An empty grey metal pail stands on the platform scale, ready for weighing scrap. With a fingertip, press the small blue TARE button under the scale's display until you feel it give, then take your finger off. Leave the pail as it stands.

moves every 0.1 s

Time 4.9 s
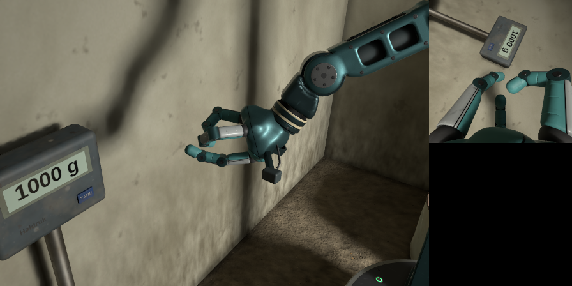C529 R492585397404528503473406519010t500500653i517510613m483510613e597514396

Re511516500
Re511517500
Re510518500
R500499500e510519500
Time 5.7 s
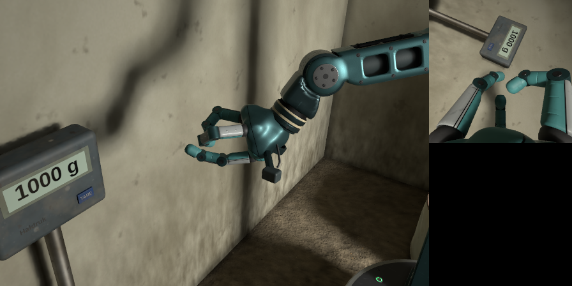C529 R492585397404528503473406519010t500500653i517510613m483510613e605530395

Re507522500
Re506522500
Re505523500
Re505523500
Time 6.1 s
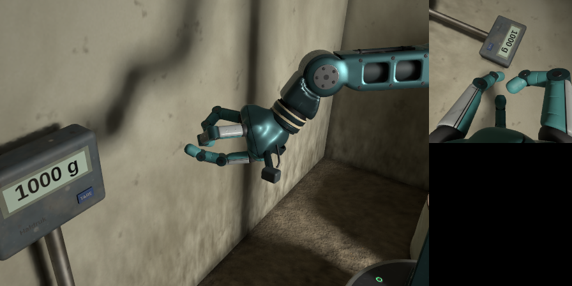C529 R492585397404527503474405519010t500500653i517510613m483510613e608539395

Re504523500
Re503523500
Re502523500
Re501522500
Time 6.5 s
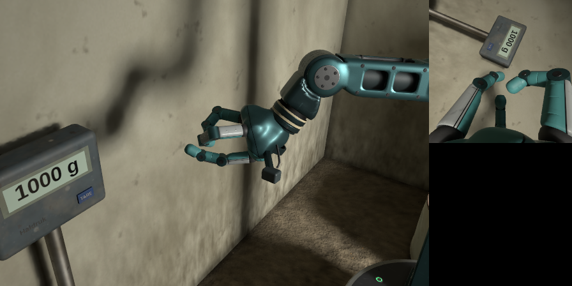C529 R492585397404527503474405519010t500500653i517510613m483510613e609549395

Re500522500
Re500522500
Re499522500
Re498521500
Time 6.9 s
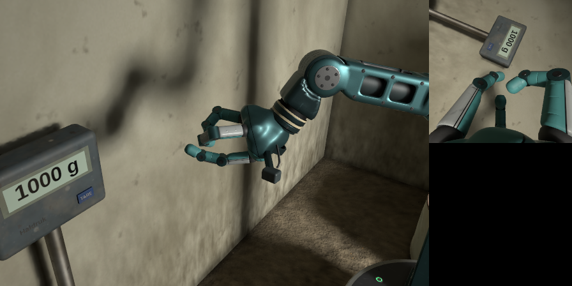C529 R492585397404527503474405519010t500500653i517510613m483510613e609558395

Re497521500
Re497521500
Re496521500
Re495520500
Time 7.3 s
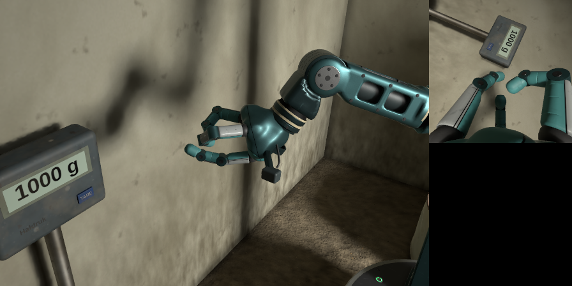C529 R492584397404527503474405519010t500500653i517510613m483510613e608567395

Re495520500
Re494520500
Re493520500
R500500500e493519500
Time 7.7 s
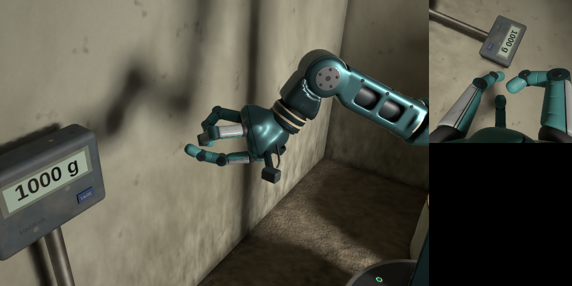C529 R492585397404527503474405519010t500500653i517510613m483510613e605575395

Re493518500
Re492518500
Re491518500
Re491518500
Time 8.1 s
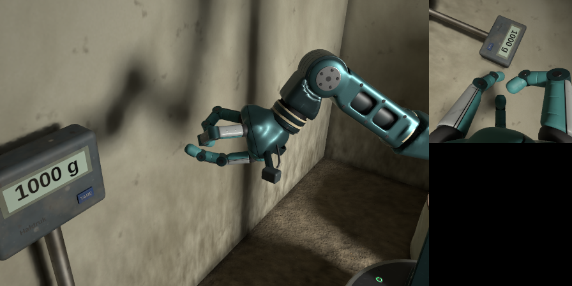C529 R492585397404527503474405519010t500500653i517510613m483510613e602583396

Re490517500
Re490517500
Re489516500
Re489515500
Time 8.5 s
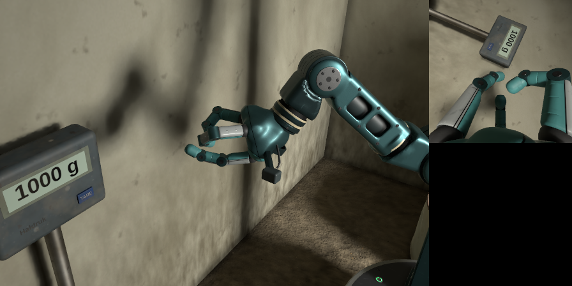C529 R492585397404527503474405519010t500500653i517510613m483510613e598590396

Re491513500
Re492511500
Re493509500
R500501500e493509500
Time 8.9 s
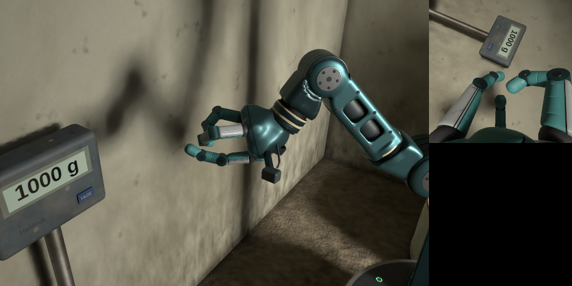C529 R492585397404527503474405519010t500500653i517510613m483510613e594594396

Re494508500
Re494507500
Re495506500
hold
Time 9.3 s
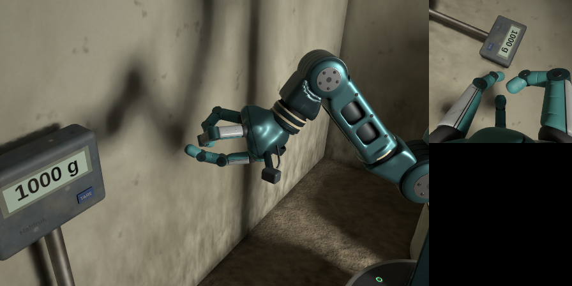C529 R492585397404527503474405519010t500500653i517510613m483510613e592597396

Re497504500
R500501500
Re497504500
hold
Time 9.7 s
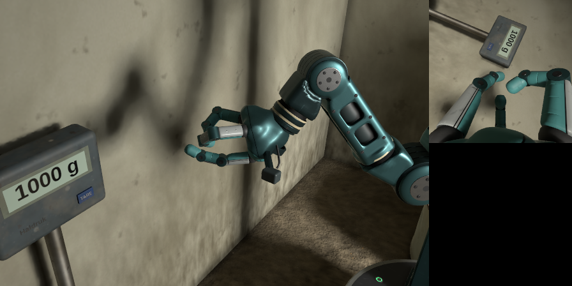C529 R492585397404527503474405519010t500500653i517510613m483510613e590599396

hold
hold
hold
R499502499
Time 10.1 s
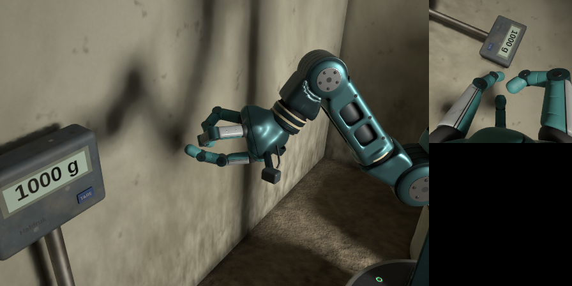C529 R492585397404527503474405519010t500500653i517510613m483510613e590599396

R492507498498502500500
R482514495496503501500
R470522492494505502500
R461529490493506502500
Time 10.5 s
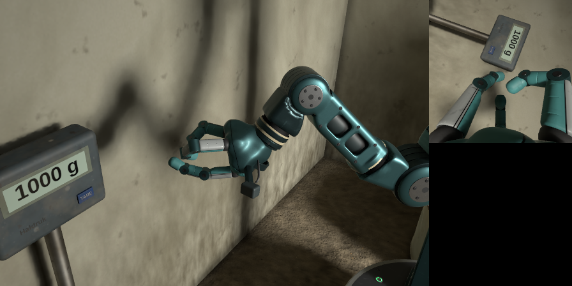C529 R483592395404526507477406526010t500500653i517510613m483510613e589598395

R457532490492507503500
R456532492491508503500
R455530493490509503500
R454528496489509503500
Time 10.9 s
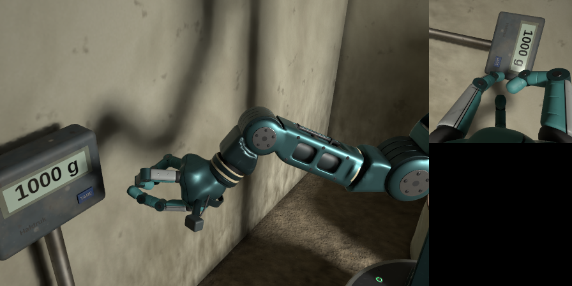C529 R464604393404523515485410541010t500500653i517510613m483510613e582593393

R456524501490508503500
R459518506491507502500
R468511509494504501500
R478504511
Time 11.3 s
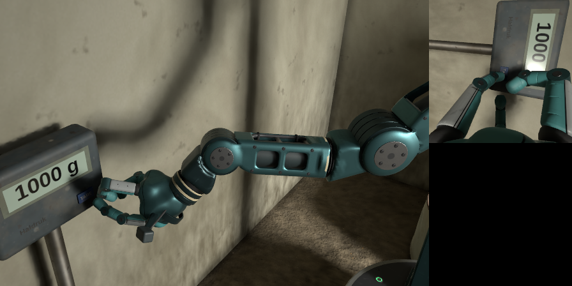C529 R449611395405522521491414551010t500500653i517510613m483510613e570580393

R486501510
R490499508500500500500
R493500505
R494499504
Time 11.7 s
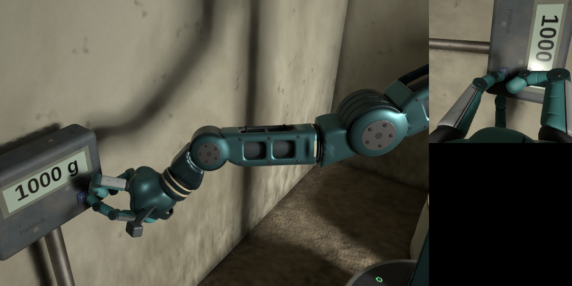C529 R445611398405522521491414551010t500501652i517510613m483510613e564572394

R496499503
hold
hold
R506498496t500498501
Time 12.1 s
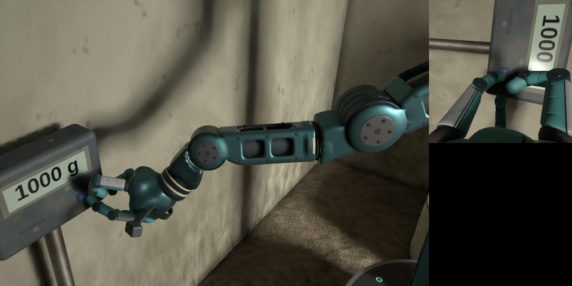C529 R445611398405522521491414551010t500501652i517510613m483510613e563570395

R516498489
R529498482
R538496479
R544496479t500501500
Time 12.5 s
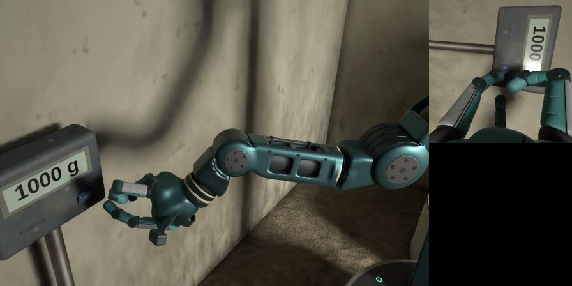C529 R458610391405522521491414551010t500499653i517510613m483510613e575586391

R543495479
R536496483
R527497488
R515499493
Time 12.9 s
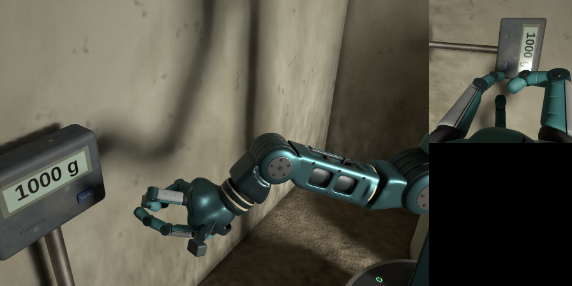C529 R471609384405522521491414551010t500500653i517510613m483510613e588597388

hold
hold
R500500500
hold
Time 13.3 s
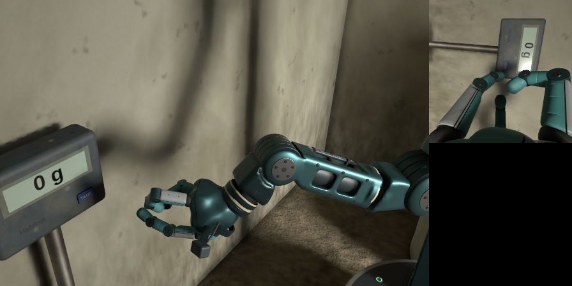C529 R472609384405522521491414551010t500500653i517510613m483510613e589598388

Rt500499500
Rt500489503i503502509m497502509
Rt500466508i516509530m484509530
Rt500436505i539523539m461523539
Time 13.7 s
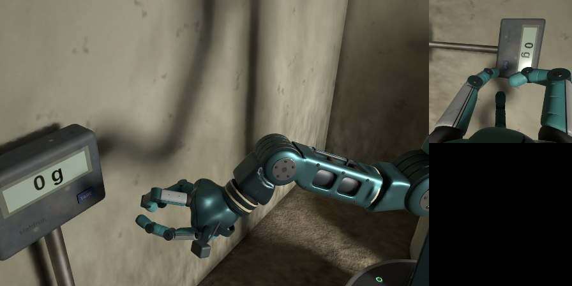C529 R472609384405522521491414551035t500480659i524514632m476514632e589598388

Rt500429497i547527530m453527530
Ri541524512m459524512
hold
Rt500491496i510506498m490506498
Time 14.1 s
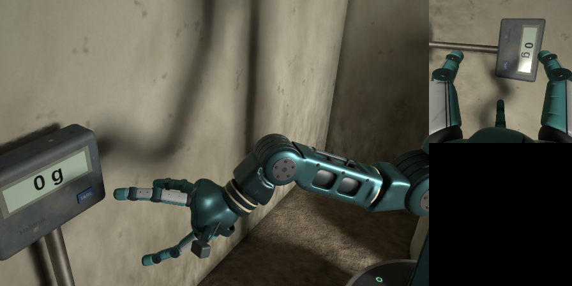C529 R472609384405522521491414551148t500418654i571541653m429541653e589598388

hold
Rt500497499
hold
Rt500501500
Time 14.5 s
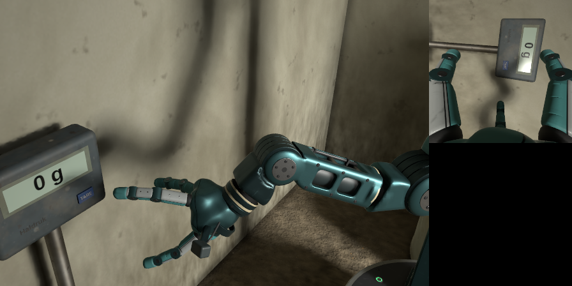C529 R472609384405522521491414551148t500415652i573542652m427542652e589598388

Rt500501500
hold
hold
hold
